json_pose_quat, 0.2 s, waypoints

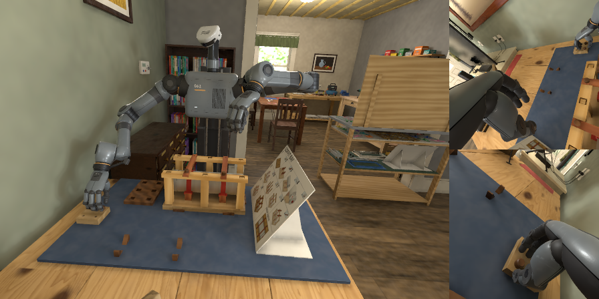R 599 -368 778, -1 0 -100, 100 4 -1, 32, tips 17 23 123, 26 71 125, 6 71 125, -15 71 121. L 540 159 1124, 1 0 -100, -81 59 -1, 36, tips 17 -21 124, 26 -73 125, 6 -73 125, -15 -73 121. Base. Camera 1332 159 1322, -94 -5 -34, -7 100 5
{"right": {"position": [0.599, -0.368, 0.778], "rotation": [0.004, -0.693, -0.721, 0.000], "gripper": 0.032, "thumb": [0.017, 0.023, 0.123], "index": [0.026, 0.071, 0.125], "middle": [0.006, 0.071, 0.125], "ring": [-0.015, 0.071, 0.121]}, "left": {"position": [0.540, 0.159, 1.124], "rotation": [0.005, -0.454, 0.891, -0.002], "gripper": 0.036, "thumb": [0.017, -0.021, 0.124], "index": [0.026, -0.073, 0.125], "middle": [0.006, -0.073, 0.125], "ring": [-0.015, -0.073, 0.121]}, "base": [0.000, 0.000, 0.000]}

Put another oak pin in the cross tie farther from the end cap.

{"right": {"position": [0.599, -0.367, 0.771], "rotation": [0.003, -0.693, -0.721, -0.001], "thumb": [0.016, 0.022, 0.123], "ring": [-0.014, 0.071, 0.121]}, "left": {"thumb": [0.017, -0.020, 0.124], "index": [0.025, -0.073, 0.125]}}
